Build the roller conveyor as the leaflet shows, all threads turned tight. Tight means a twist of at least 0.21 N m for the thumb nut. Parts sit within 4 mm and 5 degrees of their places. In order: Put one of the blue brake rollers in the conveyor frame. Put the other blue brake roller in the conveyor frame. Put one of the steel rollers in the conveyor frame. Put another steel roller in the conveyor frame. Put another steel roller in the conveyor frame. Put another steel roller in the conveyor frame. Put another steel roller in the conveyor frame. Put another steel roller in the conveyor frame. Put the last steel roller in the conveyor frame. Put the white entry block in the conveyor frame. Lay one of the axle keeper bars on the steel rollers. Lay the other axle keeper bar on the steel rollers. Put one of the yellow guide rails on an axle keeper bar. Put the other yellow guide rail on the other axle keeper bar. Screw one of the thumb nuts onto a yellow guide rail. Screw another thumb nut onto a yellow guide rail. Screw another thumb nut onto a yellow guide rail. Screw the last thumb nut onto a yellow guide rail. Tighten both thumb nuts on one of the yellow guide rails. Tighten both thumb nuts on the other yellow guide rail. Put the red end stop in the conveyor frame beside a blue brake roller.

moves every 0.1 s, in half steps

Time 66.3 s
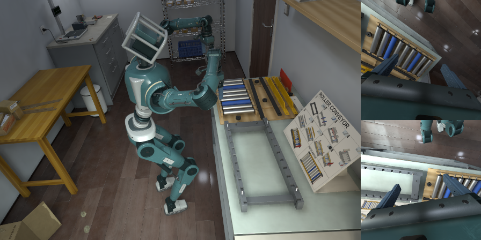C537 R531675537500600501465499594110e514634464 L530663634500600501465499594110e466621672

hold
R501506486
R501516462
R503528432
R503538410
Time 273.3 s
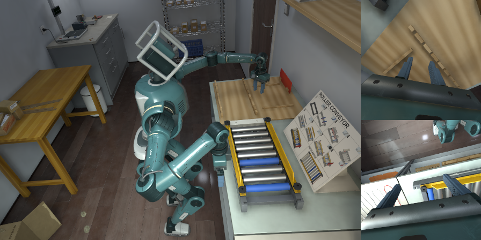C537 R521695415501600500501500600110e459671386 L603711585500600501441499580042e534659615

hold
hold
R500500500500500500460
R500500500500500500460
R500500500500500500460
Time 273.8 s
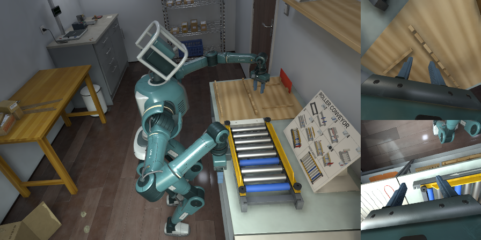C537 R521695415501600500501500600072e459671386 L603711585500600501441499580042e534659615

R500500500500500500466
hold
hold
hold
hold
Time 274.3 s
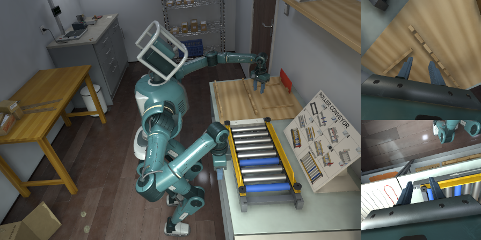C537 R521695415501600500501500600042e459671386 L603711585500600501441499580042e534659615

R508502500500502500500 L500500498500494500500
R531508500500506500500 L500500490500480500500
R557514499500510500500 L499500482500462500500
R582520497500514500500 L501500476500446500500
R599526495500516500500 L499500471500434502500
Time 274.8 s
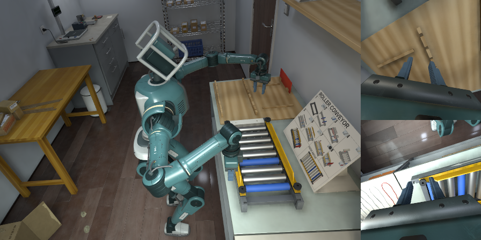C537 R532697415500600500508500600042e466664386 L603711582500600501422499563042e535659613

R611528495500518500500 L500500469500428502500
R617530496498520500500 L501500465500426500500
R621532497498522498500e600444529 L501500465500424500500
R619530496500522498500 L500500467500424502500
R621528495500522498500 L498500467500424502500
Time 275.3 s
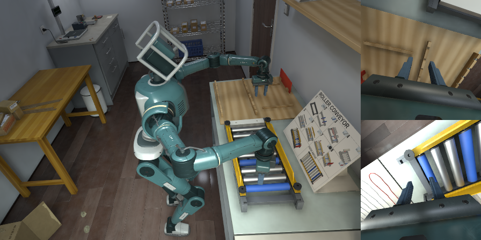C537 R566706413500600500528500596042e491649392 L603711572499600500400499494042e537660608

R621530497498520498500 L499500465500424500500
R621530497498520498500 L499500465500424500500
R615528496500520498500 L500500467500422500500
R603524495500518498500 L501500465500424500500
R586520498498514498500 L501500465500424500500
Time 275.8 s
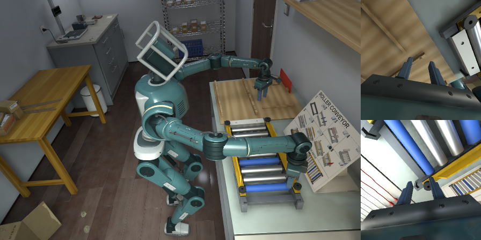C537 R592713412500600500543500590042e518650409 L603711564499600500423499436042e539660603

R563514500498510498500 L501500465500424502500
R541510500500506498500 L500500467500422502500
R519504498500504498500 L498500467500424500500
L499500465502424500500
R500498500 L501500465502424500500
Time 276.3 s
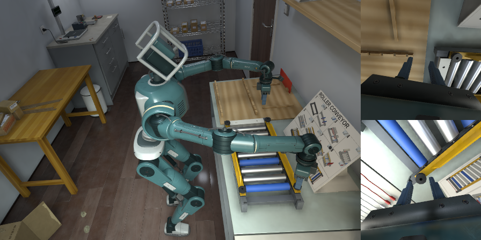C537 R602715412500600500548500588042e527654418 L603711554499600500489500401042e541660598

L501500465500422500500
L500500467500424500500
L500500467500424500500
L501500465500424500500
L500498467500422500500
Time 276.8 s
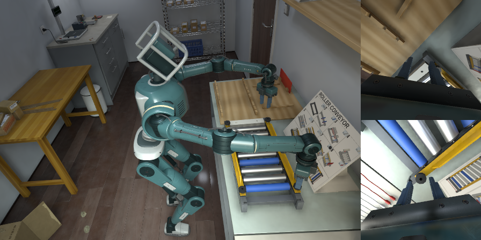C537 R602715412501600500548500588042e527654418 L603711546500600500549500413042e542659591

L500498467500424502500
L501500465500424502500
L501500465502424500500
L499500465502424500500
L500500467500424500500
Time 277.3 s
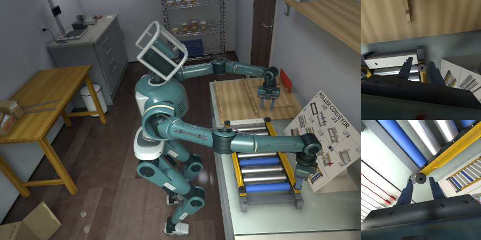C537 R602715412501600500548500588042e527654418 L603711536500600500596500471042e543659583

L500500467500424500500
L500500467500424502500
L500502467500426502500
L499506471500434500500
L498512477502448500500
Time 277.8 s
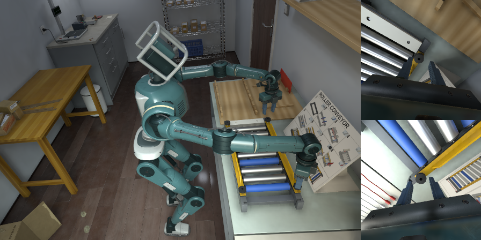C537 R602715412501600500548500588042e527654418 L603712528500600500594500535042e543659575

L499520485502464500500
L500524490500478500500
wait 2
L500500500500500500500
hold
L500500500
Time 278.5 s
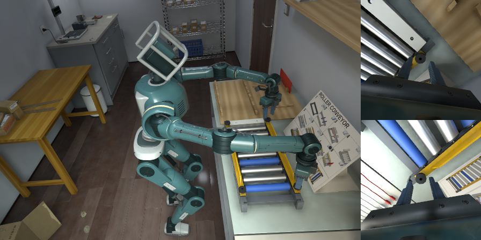C537 R602715412501600500548500588042e527654418 L602715526500600500588500547042e543661573

hold
hold
R500520500502492500500 L498514500500506500500
R500538500502486500500 L498528500502512500500
R500542500502490500500 L498534500502510500500
R500532500 L498530498500506500500
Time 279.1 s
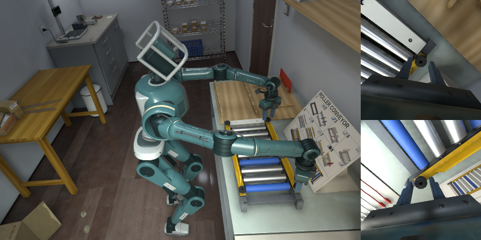C537 R602721412500600501542499591042e527657418 L602720526500600501591500542042e543663572

R500516500 L500526500
R500506500 L502520500
L500510500
hold
hold
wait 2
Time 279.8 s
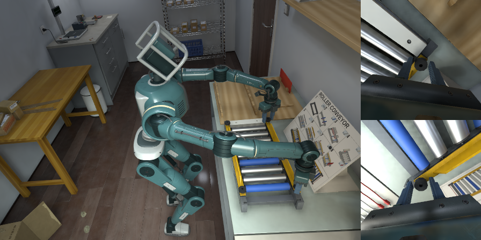C537 R602723412500600501542499591042e527658418 L602724526500600501591500541042e543665572

R498498502500514500478 L500500500500516500478
R498498502500534500500 L498500500500536500500
R500500500500568500500e500490502 L498500500500568500500
R500500500500598502500 L500500500500598500500
R500500500500612502500 L498500500500612500500
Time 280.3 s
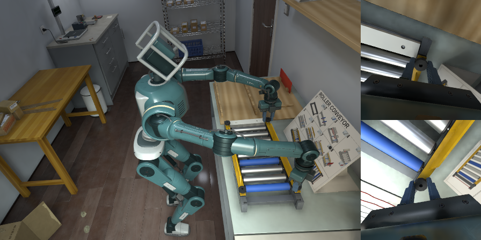C537 R602723413501600501578499563030e527656418 L602724526500600501600500497031e543665572

R500500500500616502500 L498500500500616500500
R498500500498616502500 L498500500500616500500
R498500500498614502500 L498500500500616500500
R498500500500616502500 L498500500500616502500
R498500500500616502500 L498500500500616502500
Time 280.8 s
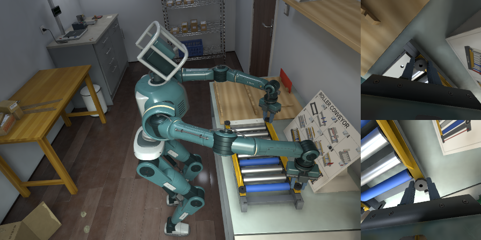C537 R602723413501600501593500464030e527656418 L602724526500600501547501412031e543665572

R498500500500616502500 L496500501500616502500
R496500499500614502500 L496500501500614502500
R496500499500614502500 L496500501500614502500
R496500499500616502500 L496500501500616502500
R496500501500616502500 L496500501500616502500
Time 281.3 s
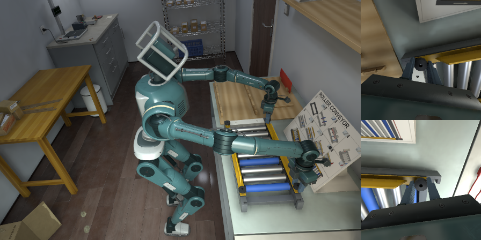C537 R602723413501600501526501403030e527655419 L602724526500600501456501410031e543665573

R496500501500616502500 L498500502500616502500
R496500501502614502500 L498500502500614502500
R496500501502616502500 L498500502500616502500
R496500501500616502500 L498500502500616502500
R496500501500616502500 L498500502500616502500
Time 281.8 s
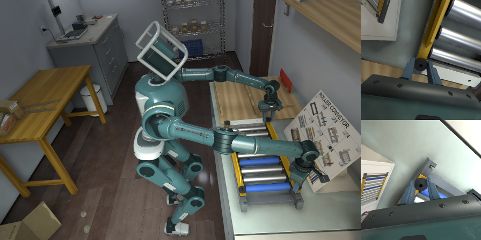C537 R602723412501600501422502437030e528654419 L602724526501600501400501504031e543666573

R495500503502616502500e499506496 L498500502500616502500
R497500504502614502500 L498500502500614502500
R497500504502614502500 L498500502502614502500
R497500504500616502500 L498500502502616502500
R498500502502616502500 L500498502502616502500
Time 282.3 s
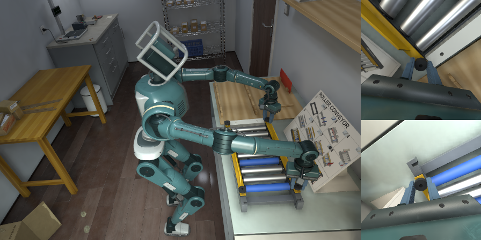C537 R602723412502600501407501536030e527654419 L602724526500600501453500588031e543666573

R498498502502616502500e502508498 L500498502500616502500
R498498502502614502500 L500498502500616500500
R500498502502608502500 L500498502500608500500
R500498502500568502500 L500498502500568500500
R500498502500528500500
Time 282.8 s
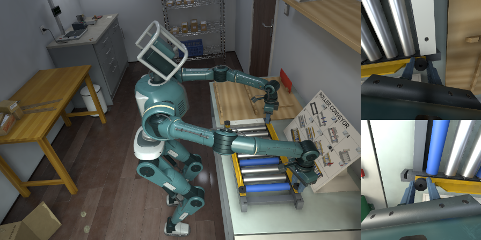C537 R602723412500600501469499595030e528655419 L602724526500600501539499592031e543666573

L500498500500504500500
hold
hold
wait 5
R500498502500484500511 L500496500500486500510
R500498502500464500500 L500496500500464500500
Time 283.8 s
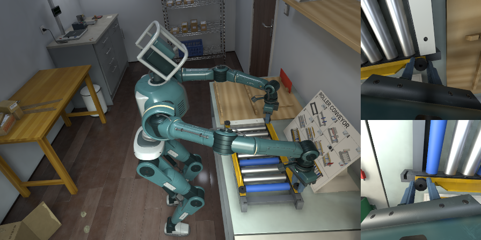C537 R602723413501600501470499595032e527655419 L602724526500600501540499592031e543665573

R500500500500432500500 L500496500500430500500
R498502498500402500500 L500496500500402500500
R498502498502388500500 L500496500502388500500
R498500500502386500500 L500498500502386500500
R500500500500384498500 L498502500500384500500
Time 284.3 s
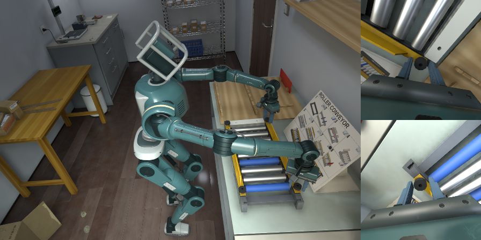C537 R601723413500600501414499550041e527657418 L602723526500600501468499595041e543665572

R500500500500386498500 L498502500500386498500
R500500500500386498500 L500500502500386498500
R500500500500384500500 L500500500500386500500
R500500500500384500500 L500500500500384500500
R500500500500384498500 L500502500500384500500
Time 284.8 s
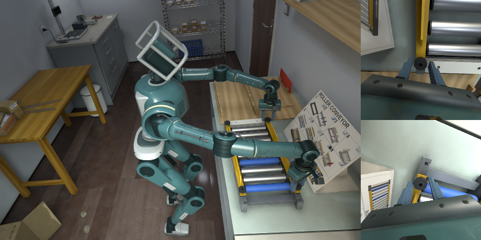C537 R601723413500600501419501442041e527658418 L602724526500600501400500510041e543665573

R500500498500384498500 L500500500502384500500
R500500500500386498500e500500498 L500500500500384500500
R502500502500386500500 L500500500500386500500
R500500500500384500500 L500500502500384500500
R500500500500384498500 L498500500502384500500
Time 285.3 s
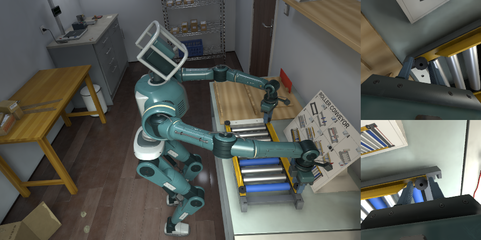C537 R602723413500600501510501401041e527659418 L602724526500600501442500418041e543665573

R498500498500386498500 L500500498502384498500
R500500500500386500500 L500500498500386498500
R500500500500384500500 L500500500500386500500
R502500502500384500500 L500500502500384500500
R500500500500386500500 L500500500500386500500
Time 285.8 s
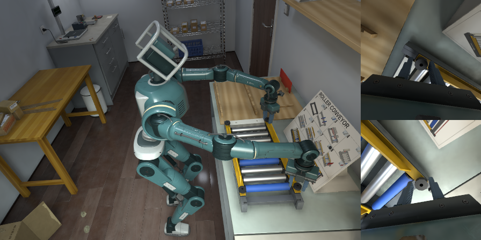C537 R601723413501600501586500450041e527660417 L602724526500600501532501405041e543665573

R500500500502386500500e499496504 L500500500500386500500
R500500500502384500500 L500500500500384500500
R502498500500384498500 L500500500502384500500
R500500500500386498500 L500500500502386500500
R498500500500384500500 L500500500500384500500
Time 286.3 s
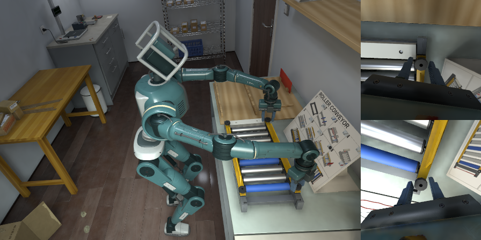C537 R602723413501600501582499558041e527660417 L602724526500600501600501490041e543665572

R500500500500390500500 L500500500500392500500
R500500500500432500500 L500500500500432500500
R500502500500474500500
L500500500500496500500
hold
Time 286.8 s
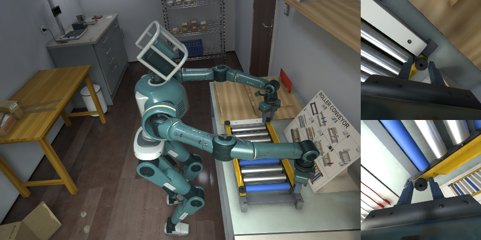C537 R601723413500600501541499591041e527661417 L602724526500600501591500541041e543665573

R500500500500504500480 L500500500500502500479
R500500500500516500500 L500500500500516500500
R500500500500536500500 L500500500500536500500
R500500500500568500500 L498500500500568500500
R500498500500598500500 L498500500500598500500
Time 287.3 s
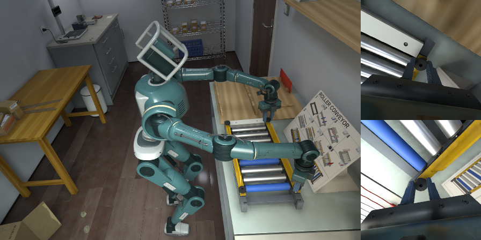C537 R602723413500600501564499577029e527661417 L602724526500600501599500516029e543665573

R500498500500612500500 L498500500500614500500
R500498500500614500500 L498500500500614500500
R500498500500616502500e501494504 L498500500500616502500
R498498500500616502500 L498500500500618502500
R498498500500616502500 L496500499500616500500
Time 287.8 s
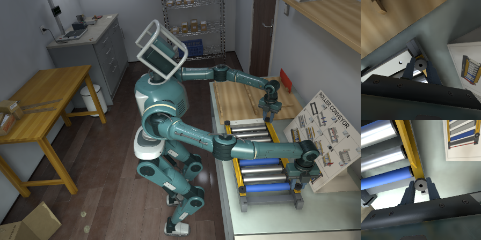C537 R602723413501600501599499485029e527660417 L602724526500600501564501424029e543665572

R498498500500618502500 L496500499500616502500
R498498500500616502500 L496500499500616502500
R496498499500614502500e503490505 L496500499500616502500
R496498499500614502500 L496500501500616502500
R496498499502616502500 L496500501500616502500
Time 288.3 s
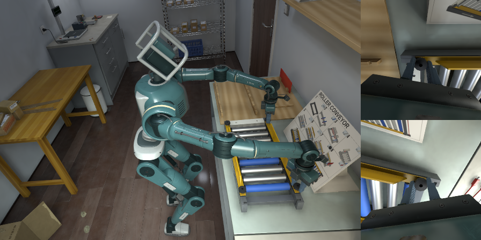C537 R602723413501600501545500411029e527658417 L602724526501600501476501403029e543665573

R496498501502616502500 L496500501500616502500
R496498501500616502500 L496498501500616502500
R496498501500616502500 L496498501500616502500
R496498501502616502500 L498498502500616502500
R495498503502614502500 L498498502502614502500
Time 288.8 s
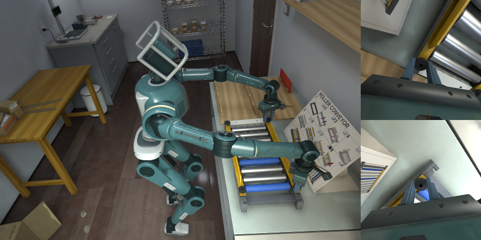C537 R602723412501600501437501422029e527658418 L602724526501600501402501483029e543665573

R495498503500616502500 L498498502502616502500
R495498503500616502500 L498498502500616502500
R497498504502614502500 L498498502500616502500
R497498504502614502500 L498498502500614502500
R497498504502614502500e501492504 L498498502500614502500
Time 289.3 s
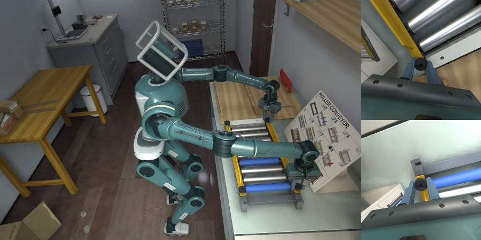C537 R602723412501600501401501516029e527657418 L602724526500600501436500577029e543665573

R497498504502616502500 L500498502500614502500
R497498504502616502500 L500498502500616502500
R499498504502616502500 L500498500500616500500
R500498502502608502500 L500498500500608500500
R500498502502570500500 L500498500500570500500
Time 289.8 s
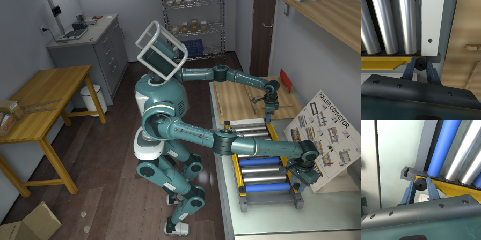C537 R602723412501600500463500593029e527656418 L602724526500600501533499594029e543665573

R500498502502526500500 L500498500500526500500
hold
hold
R500496502502484500511 L500498500500484500511
R500496502502464500500 L500498500500464500500
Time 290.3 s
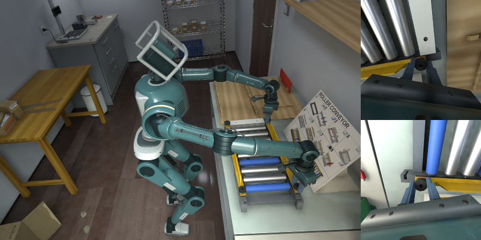C537 R602723412500600501470500595030e527656418 L602724526500600501540499592032e543665573

R500496502502430500500 L498498500502432500500
R498502498500402500500 L498500500502404500500
R500502498500388498500 L500502500500388500500
R500500500500384498500e500498498 L500502500500384500500
R500500500500384500500 L500500500500384500500
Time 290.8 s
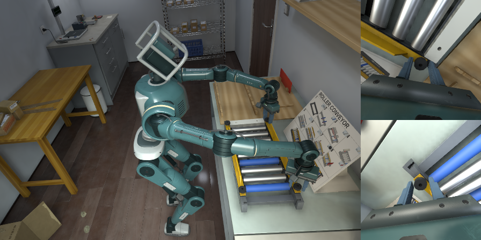C537 R601723413501600501409500541040e527656418 L602724526500600501458499591040e543665573

R500500500500386500500 L500500500500386500500
R500500500500386500500 L500500500500384500500
R500500500500386498500 L500500500500384500500
R500500500502384498500 L500500500500384500500
R500500500500386500500 L500500500502386498500
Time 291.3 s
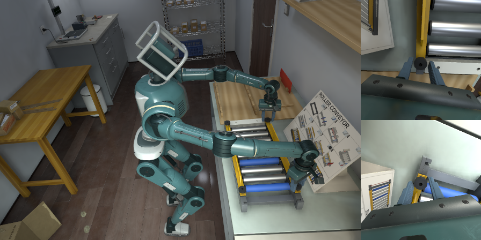C537 R602723413501600501413501450040e527658418 L602724526500600501402499519040e543665573

R500500500500386500500 L500500500502386498500
R500500500500384500500 L500500500500386500500
R500500498500384498500 L500500500500384500500
R500500500500386498500 L500500500500386500500
R500500500500386500500 L500500500500386500500
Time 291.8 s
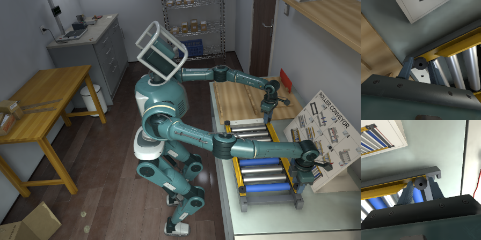C537 R602723413501600501510501400040e527659417 L602724526500600501442501419040e543665572

R500500500500384500500e502498502 L500500500500384500500
R500500500500386500500 L500500500502386500500
R500498500502386500500 L500500500502386498500
R500500500502386500500 L500500500502386498500
R500500502500384498500 L500500502500384500500
